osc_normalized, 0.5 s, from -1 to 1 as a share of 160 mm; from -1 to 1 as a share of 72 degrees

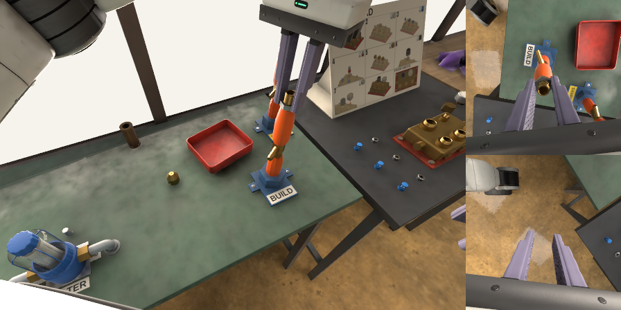R 320 -258 219, 0 0 -100, 99 -14 0, 30. L 492 -12 257, 0 0 -100, 54 84 0, 25. Base. Head 12 50. Camera 145 16 503, 63 13 -77, 21 -98 0

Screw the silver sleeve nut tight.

[0.000, 0.000, 0.000, 0.000, 0.000, 0.000, 0.53, 0.000, 0.000, 0.000, -0.001, 0.000, -0.081, 0.42, 0.000, 0.000, 0.000, 0.000, 0.000]
